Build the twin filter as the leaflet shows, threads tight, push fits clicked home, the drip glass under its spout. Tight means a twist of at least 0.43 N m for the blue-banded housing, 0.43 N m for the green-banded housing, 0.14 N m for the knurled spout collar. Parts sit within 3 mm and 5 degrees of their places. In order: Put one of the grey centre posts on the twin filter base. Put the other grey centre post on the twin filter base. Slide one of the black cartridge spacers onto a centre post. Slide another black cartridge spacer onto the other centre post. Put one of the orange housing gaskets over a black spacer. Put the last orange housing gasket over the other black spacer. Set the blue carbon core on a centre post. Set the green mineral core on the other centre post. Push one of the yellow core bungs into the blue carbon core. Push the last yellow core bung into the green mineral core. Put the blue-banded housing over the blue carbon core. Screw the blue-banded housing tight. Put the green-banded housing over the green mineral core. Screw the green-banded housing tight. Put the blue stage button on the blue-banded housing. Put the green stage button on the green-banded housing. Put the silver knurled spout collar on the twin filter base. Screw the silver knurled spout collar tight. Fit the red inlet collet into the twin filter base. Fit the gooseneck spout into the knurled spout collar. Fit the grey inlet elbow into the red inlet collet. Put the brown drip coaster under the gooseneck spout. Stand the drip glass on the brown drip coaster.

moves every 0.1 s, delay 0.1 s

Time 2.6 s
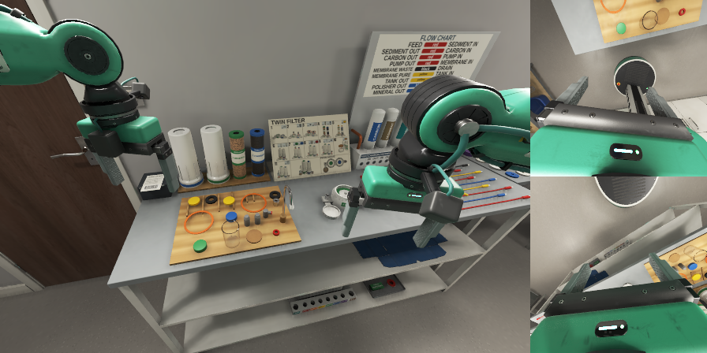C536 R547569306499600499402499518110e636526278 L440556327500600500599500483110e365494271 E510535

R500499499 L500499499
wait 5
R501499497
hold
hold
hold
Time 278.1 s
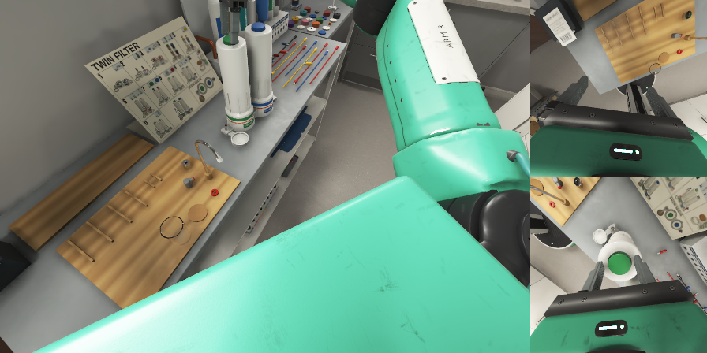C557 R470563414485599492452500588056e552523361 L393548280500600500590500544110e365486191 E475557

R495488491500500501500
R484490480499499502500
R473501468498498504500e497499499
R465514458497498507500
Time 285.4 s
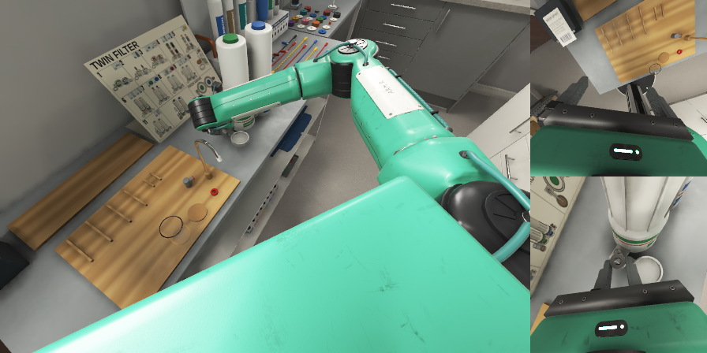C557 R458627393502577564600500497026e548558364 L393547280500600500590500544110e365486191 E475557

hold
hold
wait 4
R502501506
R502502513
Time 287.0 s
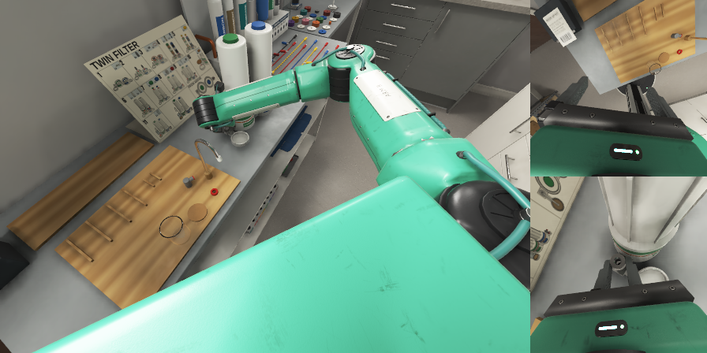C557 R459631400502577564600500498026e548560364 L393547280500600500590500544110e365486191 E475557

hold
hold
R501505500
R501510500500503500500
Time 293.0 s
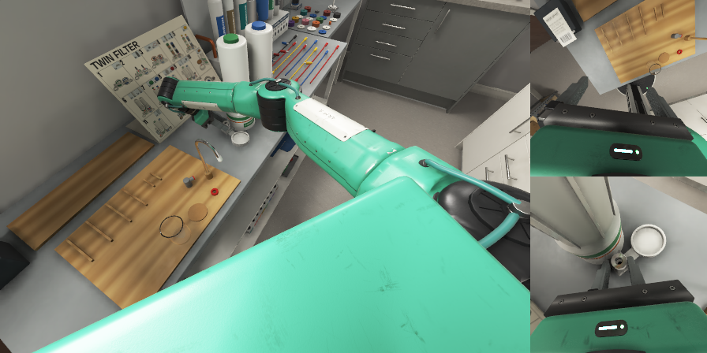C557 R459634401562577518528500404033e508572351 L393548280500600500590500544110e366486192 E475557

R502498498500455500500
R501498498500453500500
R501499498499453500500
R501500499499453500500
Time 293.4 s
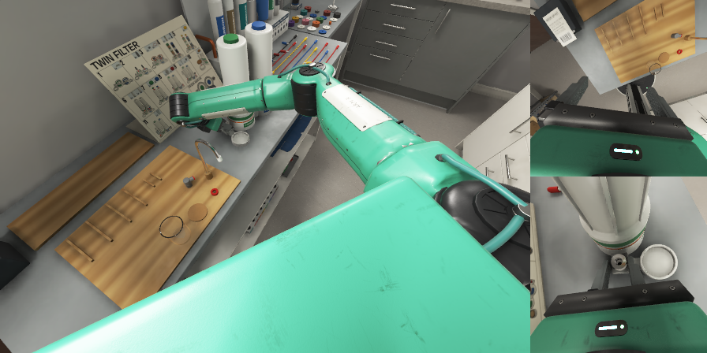C557 R459633400539576552580500440033e528567359 L393547280500600500590500544110e365486191 E475557

R501500499499455500500
R501499499500470500500e533489505
R501499499500490501487
R500500500500515501500
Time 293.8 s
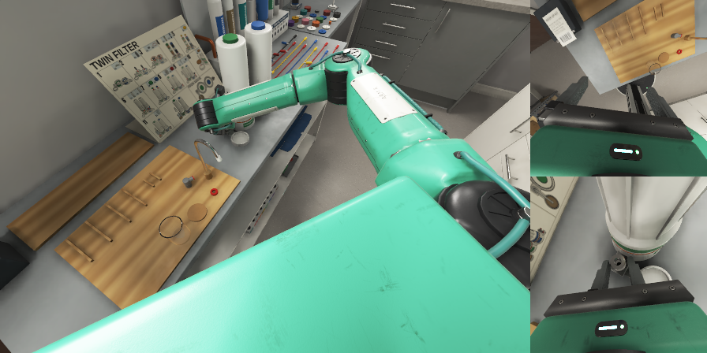C557 R458633400502576564600500497033e546562363 L393547280500600500590500544110e365486191 E475557

R500499500500536500500
R500499500500547500500
R500499500500549501492
R501499500501549501500
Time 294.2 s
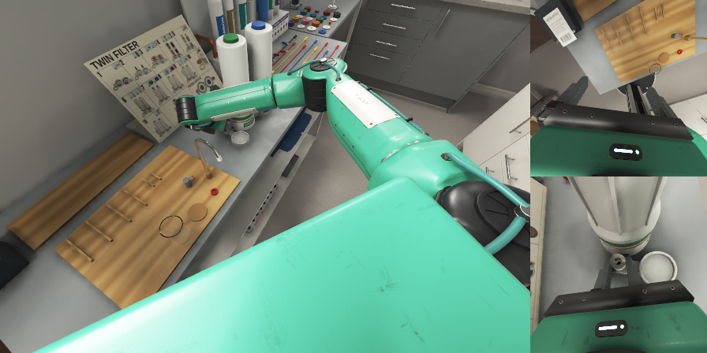C557 R459633400528577558590499457026e534565361 L393547280500600500590500544110e365486192 E475557

R501499500501548501500
R501499500501545500500
R500500500501541500500
R500500500501532500500
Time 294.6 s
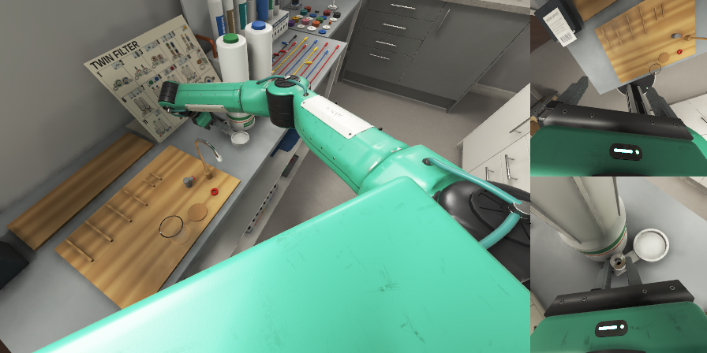C557 R459633400558577527543499409026e513571353 L393547280500600500590500544110e365486191 E475557

R501500499501517500500
hold
hold
hold
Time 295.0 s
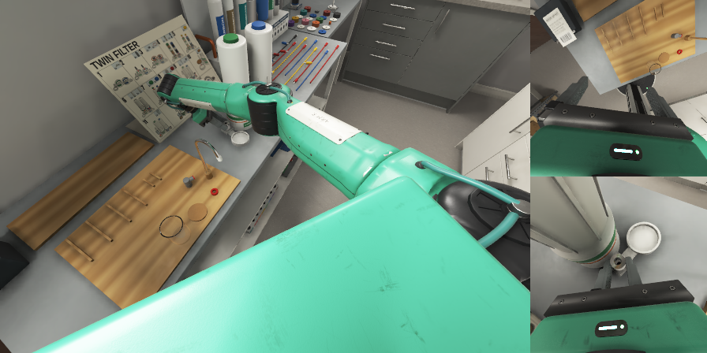C557 R459633400564576509515499401026e502572348 L393547280500600500590500544110e365486192 E475557

hold
R501499500500485501510
R501499500500469501507
R502499500501460501500
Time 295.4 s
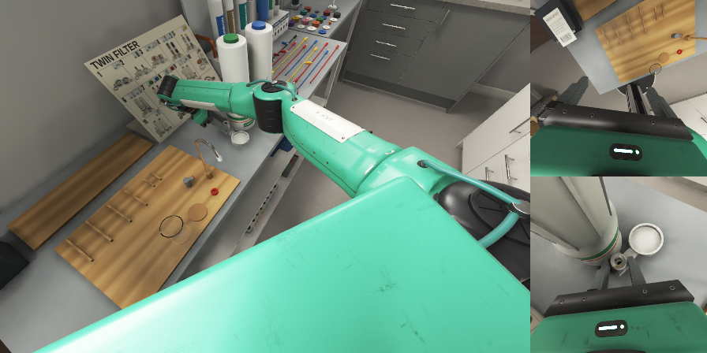C557 R459633400563577514522499403034e506572350 L393547280500600500590500544110e366486192 E475557

R502500498500456500500
R502499498500454500500
R501499499499452500500
R501499499499453500500e548484513
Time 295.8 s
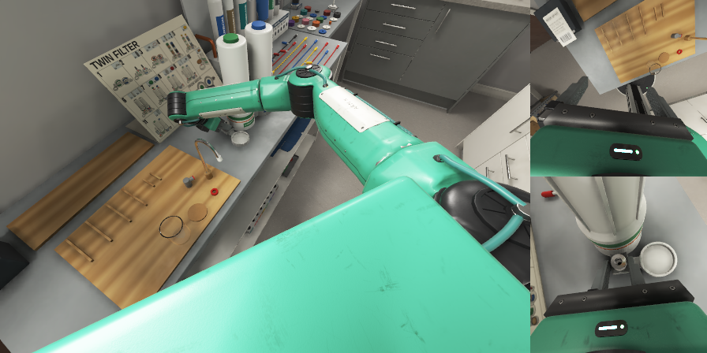C557 R459633400538576552581500441033e526568359 L393547280500600500590500544110e365486191 E475557

R501499499499453500500
R501500499500463500500
R501500499500481500500
R500499499500505501487
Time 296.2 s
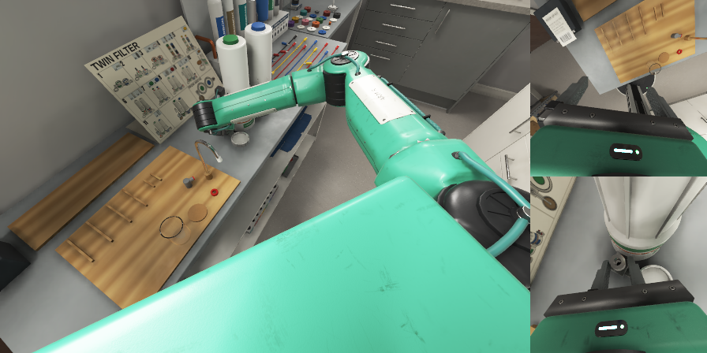C557 R459634400503576564600500496033e545563363 L393548280500600500590500544110e365486191 E475557

R500499500500529501500e466507496
R500500500500544500500
R500500500500549500500
R500500500500549501492
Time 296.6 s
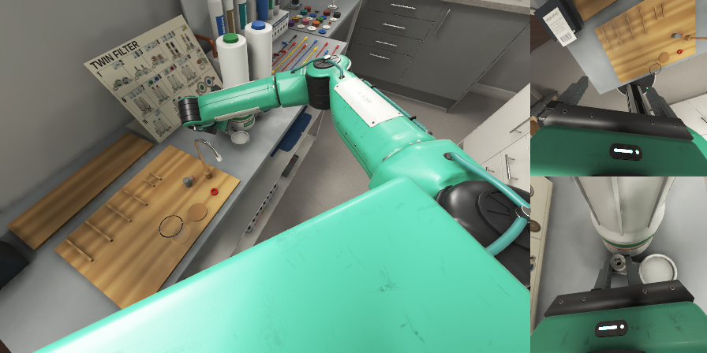C557 R459633400524577560593500463026e536564362 L393547280500600500590500544110e365486192 E475557

R500500500501549501500
R500500500501546501500
R500500500501542501500
R500500500501537500500
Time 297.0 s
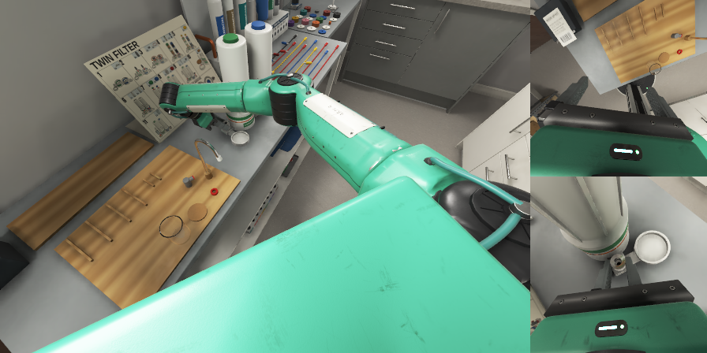C557 R459633400559577526541499409025e515570355 L393547280500600500590500544110e365486192 E475557

R500500499501523500500
R500500499501506501510
R500500500501486501508
R501499500501471500500
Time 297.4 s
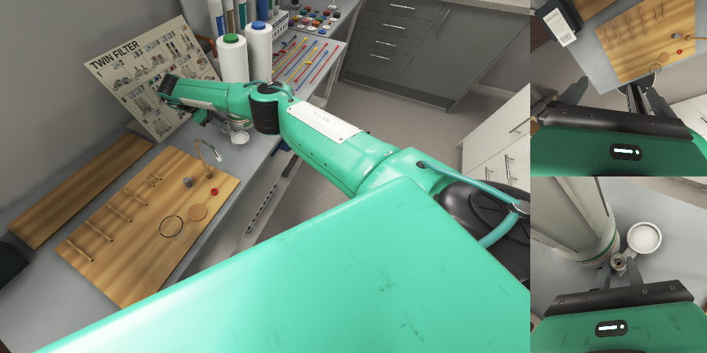C557 R459634400563577512519500402035e503572348 L393547280500600500590500544110e366486192 E475557

R503498499500461500500
R503498498500456500500
R502499499500454500500
R500500499499453500500
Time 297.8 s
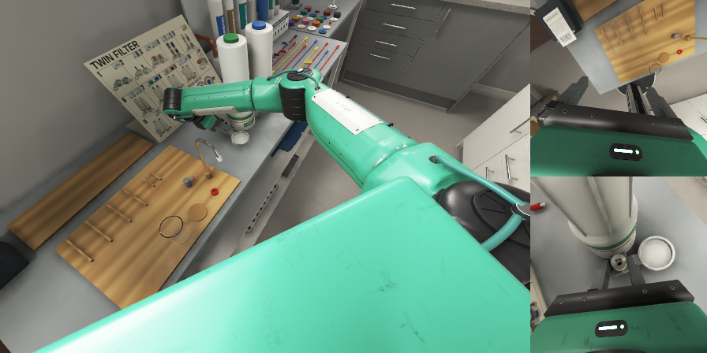C557 R459633400546576545569500428033e521569357 L393547280500600500590500544110e365486191 E475557

R500500499499452500500
R501499499499452500500
R501499498500463500500
R501499499500482501500
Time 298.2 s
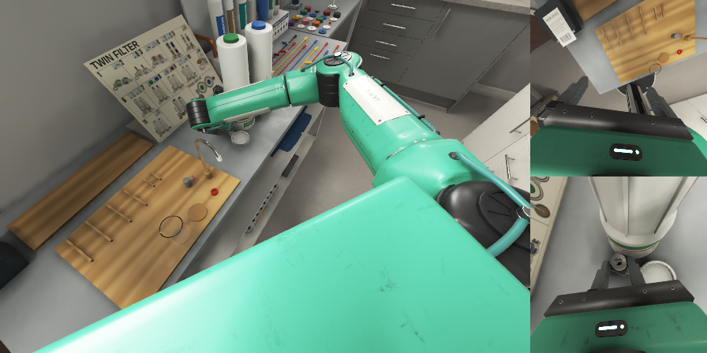C557 R459634400512577563598499481033e542563363 L393547280500600500590500544110e365486191 E475557

R500500499499506501486
R500500500499529500500e466508495
R500499499500543500500
R500499499501548500500
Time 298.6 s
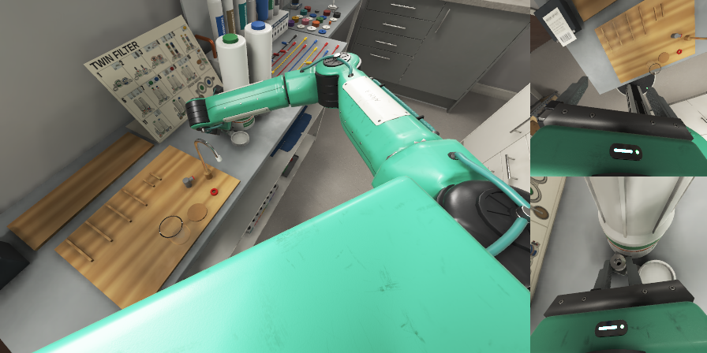C557 R459634400519577561596500471026e541564363 L393547280500600500590500544110e365486191 E475557

R500499500501548500500
R500499500501548500492
R500499500501546501500
R500499500501542501500
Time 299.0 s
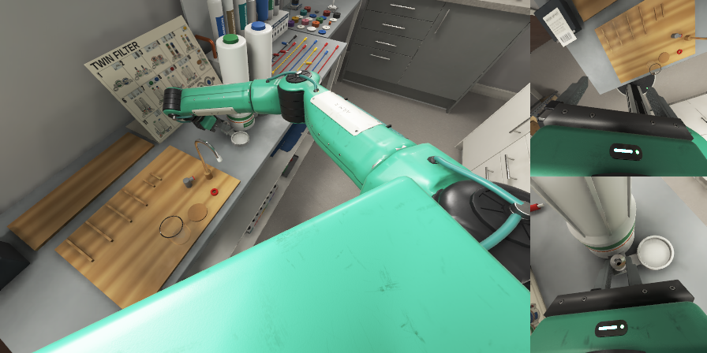C557 R459634400551577539562499421026e520570357 L393548280500600500590500544110e365486192 E475557

R500499500501537500500
R500499499501523500500
R500499499501506501510
R500499500500486501507
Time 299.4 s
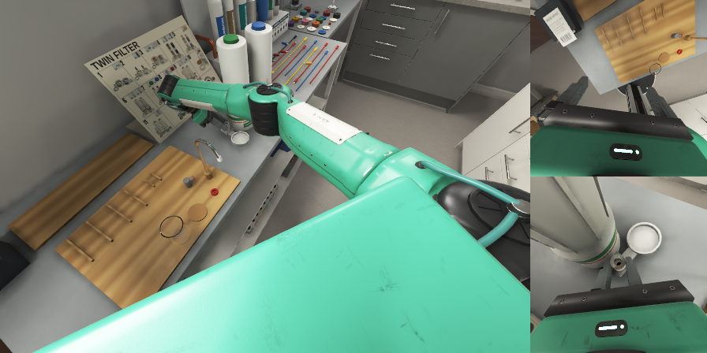C557 R459634400564576510516500401026e503572348 L393548280500600500590500544110e365486192 E475557

R501499500500471500500
R503499499501461500500
R503499498500456500500
R502499499499453500500
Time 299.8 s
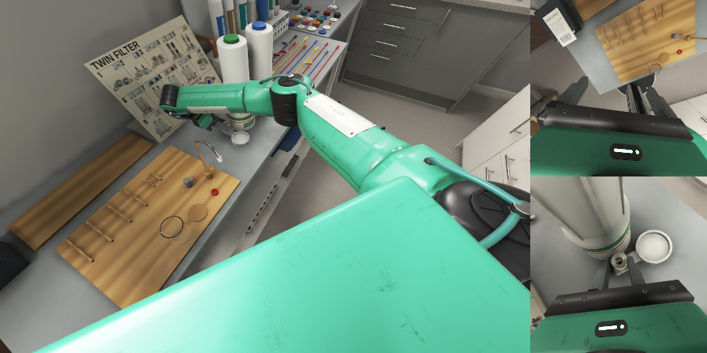C557 R459634400553576536556500417033e515571354 L393548280500600500590500544110e366486191 E475557

R500499499499453500500
R500499499499453500500
R501499499500453501500e551484511
R502499499500463501500
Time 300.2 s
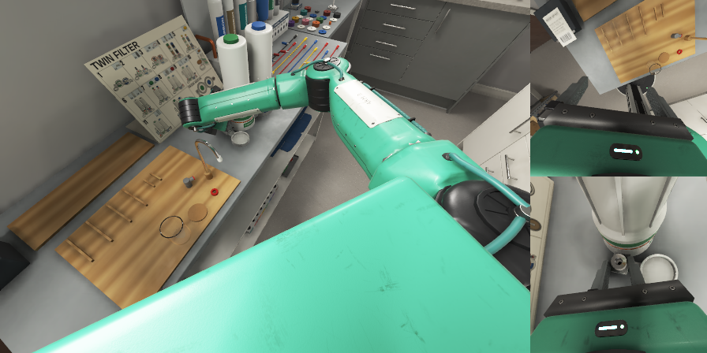C557 R458634400523577560593499464033e536565362 L393548280500600500590500544110e365486191 E475557

R502499499500481500500
R500500499499505500487
R499500500499529500500
R499500500500544500500
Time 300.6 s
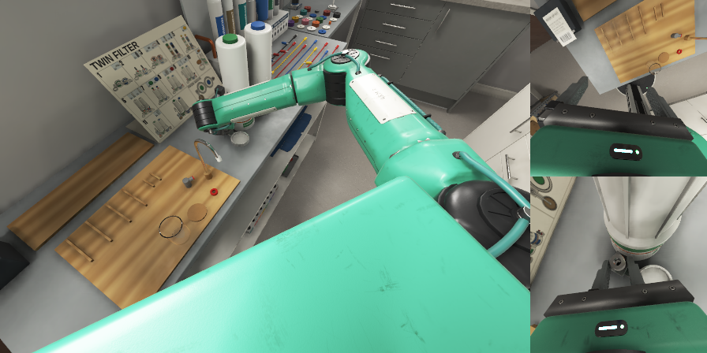C557 R458634400505577564600500493031e545562363 L393547280500600500590500544110e365486191 E475557

R500500500501548500500
R500500500501548501500
R501500500501548501492
R500500500501546500500
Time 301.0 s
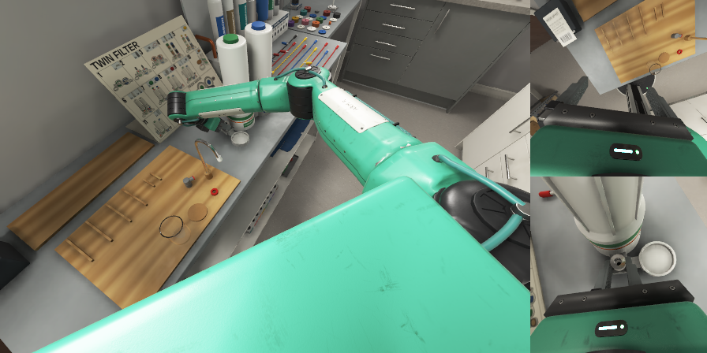C557 R459634400543577548575499433026e525569359 L393548280500600500590500544110e365486192 E475557

R500500500501543501500
R500500500501537501500
R500500499501523500500
hold
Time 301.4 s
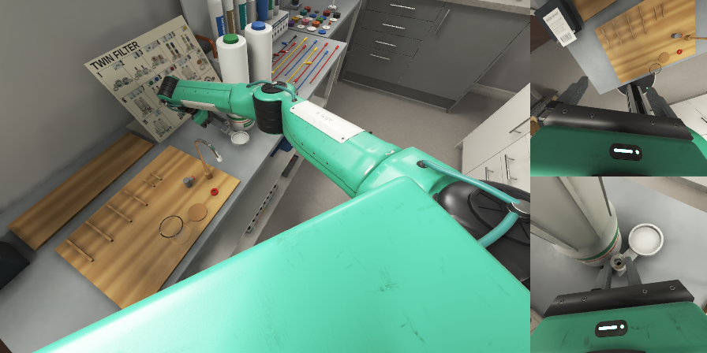C557 R459634400563577514522499402025e505572349 L393547280500600500590500544110e365486192 E475557

hold
hold
hold
R500500500501485501510
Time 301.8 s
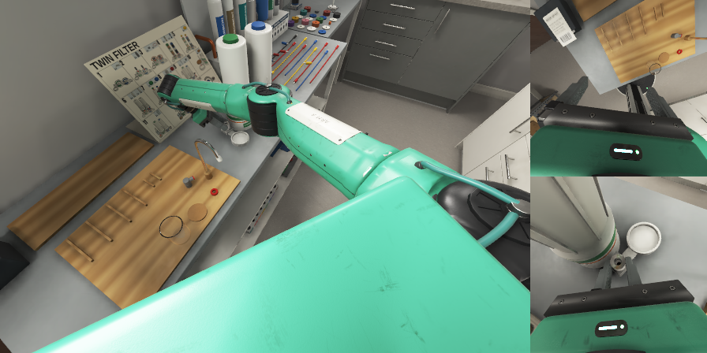C557 R459634400564576509515499401025e502572347 L393547280500600500590500544110e365486192 E475557

R500499500501469501508
R503499500500460500500
R503498499500457500500
R502499499500454500500
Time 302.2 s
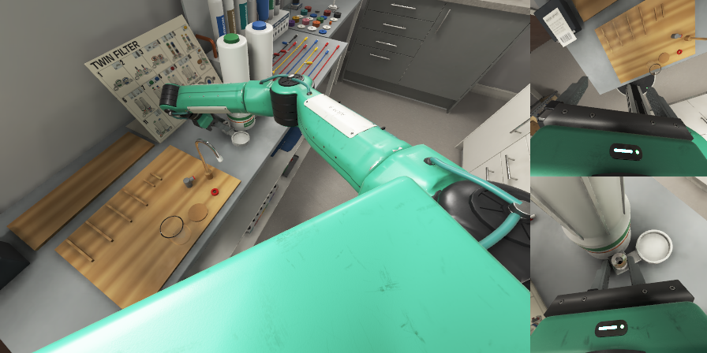C557 R459634400553577536556500417033e516571354 L393547280500600500590500544110e366486191 E475557

R501499499499453500500
R501500499499452500500e550483514
R501499499499452501500
R501499498499463500500
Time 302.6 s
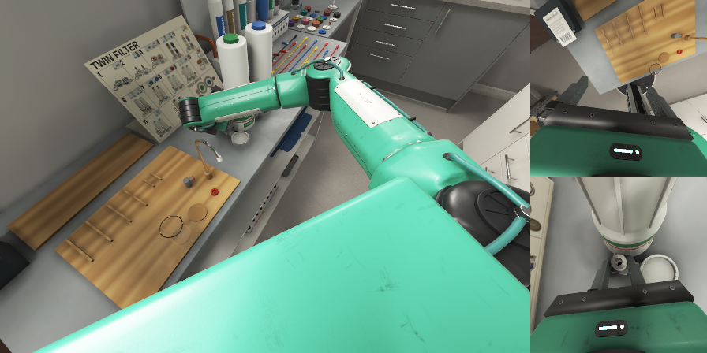C557 R459634400518577562596500473033e536565362 L393547280500600500590500544110e365486191 E475557

R501499499500482500500
R500500500500506501486
R500500500500529501500
R500500499500543500500e450512491
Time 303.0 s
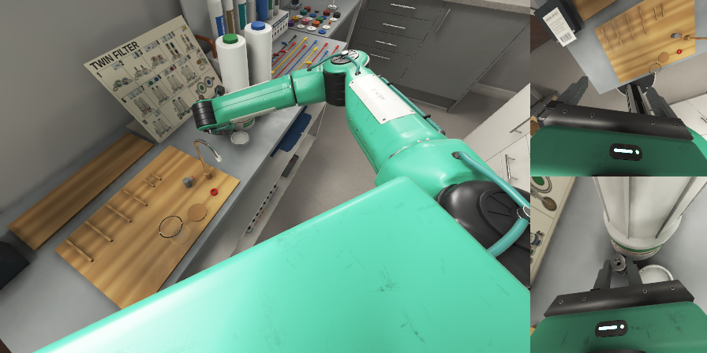C557 R458634400505577564600500492027e545563363 L393547280500600500590500544110e365486191 E475557

R500500499500548500500
R500500499500548500500
R500500499500548500492
R500500499501546501500
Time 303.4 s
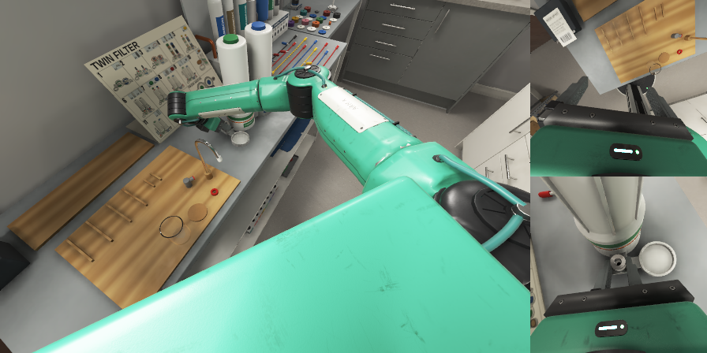C557 R459634400547577544569499427026e525568359 L393548280500600500590500544110e365486192 E475557

R500500500501543500500
R500500499501537500500
R500500499501523501500
R500500499501506501510
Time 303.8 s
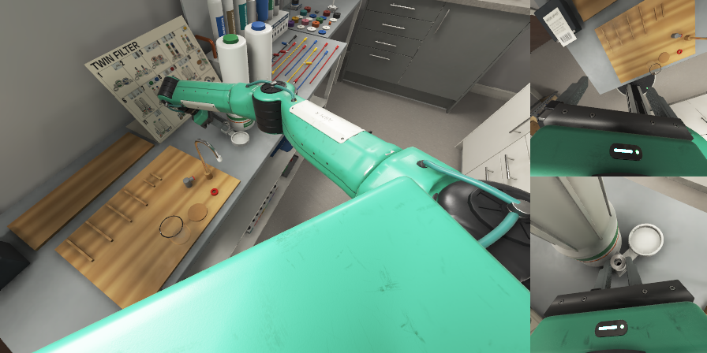C557 R459634400563576514522499402026e505572349 L393548280500600500590500544110e365486192 E475557

R500500500501486501507
R500499500500470501500
R500499500500461501500
R500499500500456501500
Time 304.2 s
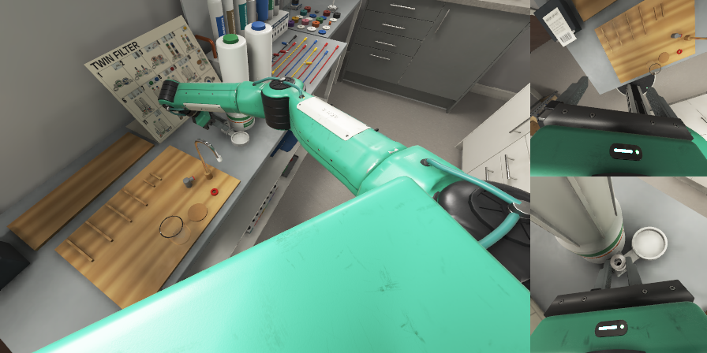C557 R459634400558577527542500409033e510572352 L393548280500600500590500544110e365486192 E475557

R501500499500453500500
R502499499500452500500
R502499499500452500500
R502499499499453501500
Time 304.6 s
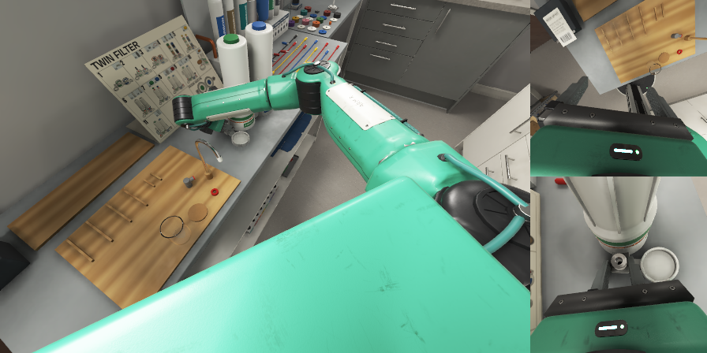C557 R459634400528576558590500456033e531567360 L393548280500600500590500544110e365486191 E475557

R501500498499463500500
R501499499500481500500
R500499500500505500487
R500499501500529501500e466507496
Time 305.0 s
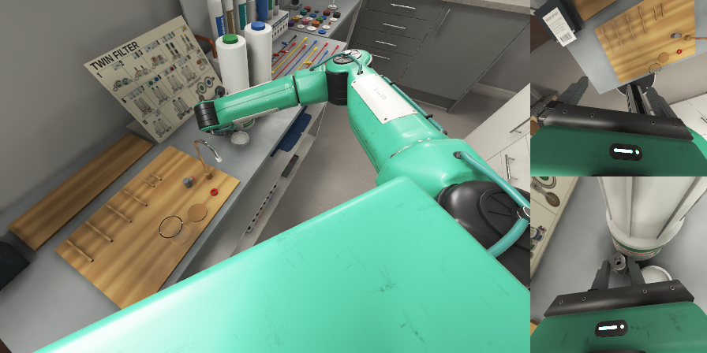C557 R458634400502577564600500497032e547562363 L393547280500600500590500544110e365486191 E475557

R500500500500544501500
R500500500500549500500
R500500500500549501492
R500500500501549501500
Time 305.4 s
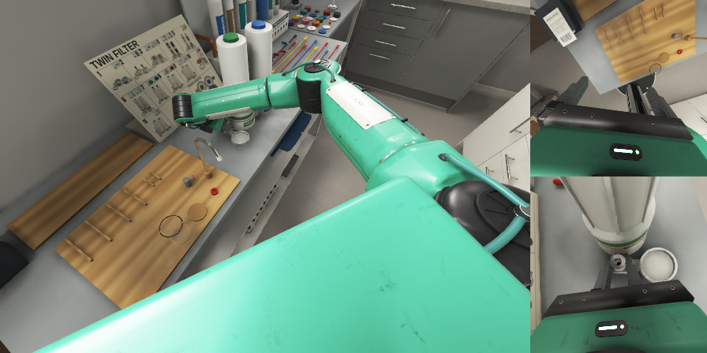C557 R459633400539577551580499440026e531566361 L393547280500600500590500544110e365486192 E475557

R500499500501546501500
R500499500501542501500
R500500500501537500500
R500500499501523500500
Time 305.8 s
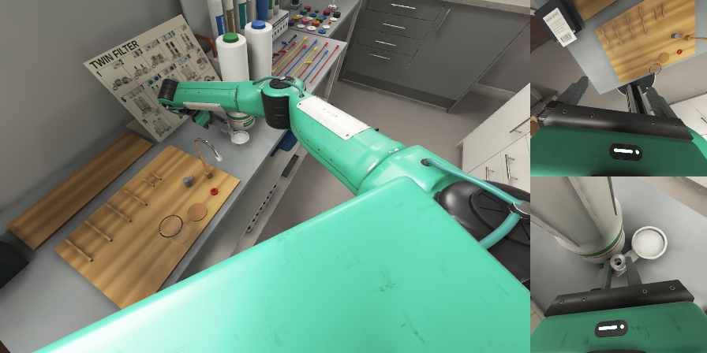C557 R459633400562577518529499404026e510571352 L393547280500600500590500544110e365486192 E475557

R500500499501507500510
R500499500501486501507
R501499500501471501500
R503499499500461500500
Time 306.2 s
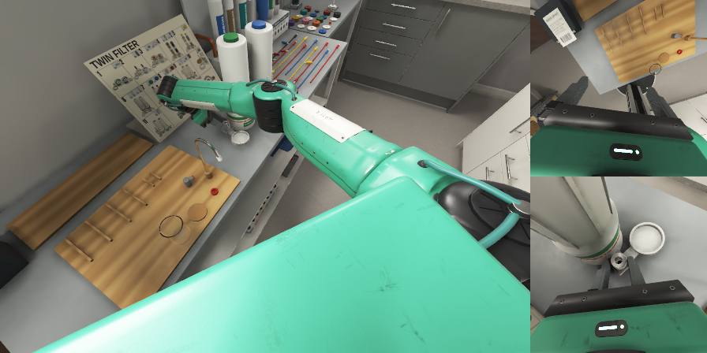C557 R459633400561577519529500404033e506571349 L393547280500600500590500544110e366486191 E475557

R502499498500456500500
R501498498500453500500
R501499498500453500500
R501500499499453500500
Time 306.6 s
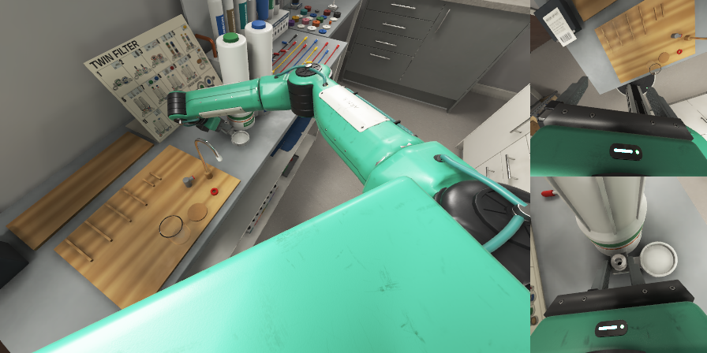C557 R459633400542576549576500435033e526567359 L393547280500600500590500544110e365486191 E475557

R501500500499453500500
R501499499499463500500
R501499498500481501500
R500499499500505501487
